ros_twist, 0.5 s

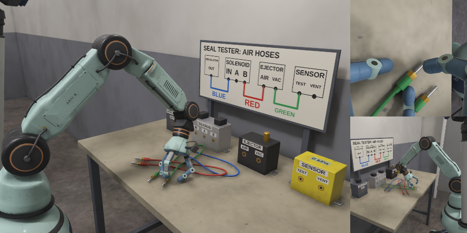R 362 -151 866, -51 -28 -81, -77 56 30, 44, tips 0 -31 135, 26 15 133, -25 15 133. Base. Camera -160 -843 1388, 59 75 -32, 79 -62 0

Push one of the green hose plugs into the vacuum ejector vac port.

twist: {linear: {x: 0.007, y: 0.002, z: -0.015}, angular: {x: 0.00, y: 0.00, z: 0.00}}
gripper: {position: 0.026}
thumb: {thumb_x: 0.000, thumb_y: 0.010, thumb_z: 0.001}
index: {index_x: -0.009, index_y: -0.004, index_z: 0.000}
middle: {middle_x: 0.009, middle_y: -0.004, middle_z: 0.000}
cmd_vel: {linear: {x: 0.000, y: 0.000}, angular: {z: 0.000}}
